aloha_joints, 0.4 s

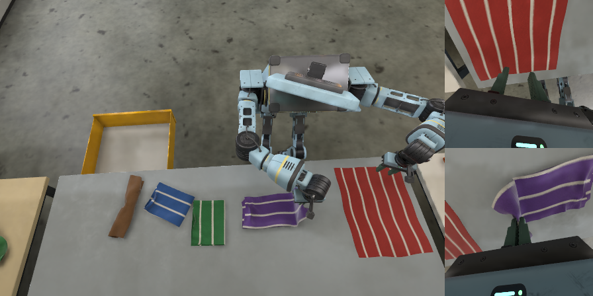R joints 137 9 -90 66 99 -99 55, 596 -45 941, 0 -4 -100, 3 -100 4, 3. L joints 139 65 -86 111 105 -103 31, 460 334 947, -2 -5 -100, -30 -95 5, 41. Torso joints 296. Base. Camera 863 -330 2000, -45 -5 -89, -1 100 -5
[2.425, 1.139, -1.504, 1.936, 1.835, -1.794, 0.535, 0.37, 2.387, 0.166, -1.564, 1.150, 1.736, -1.730, 0.965, 0.03, 0.296, 0.000, 0.000, 0.000]

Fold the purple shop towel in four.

[2.426, 1.138, -1.504, 1.935, 1.835, -1.794, 0.535, 0.37, 2.411, 0.256, -1.535, 1.173, 1.745, -1.780, 0.908, 0.00, 0.296, 0.000, 0.000, 0.000]
